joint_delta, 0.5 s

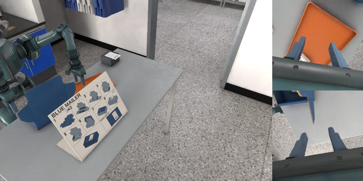R joints 121 11 -116 35 -56 107 -71, 584 -184 256, -5 1 -100, 100 3 -5, 51. L joints 122 35 -124 77 -61 83 -55, 540 247 121, 0 0 -100, -100 -4 0, 57. Torso joints 253. Base. Camera 1485 -365 964, -46 60 -66, 79 61 0

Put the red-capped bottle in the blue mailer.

R500497500494500503497500 L474566510409460542710500 T498 B500500500
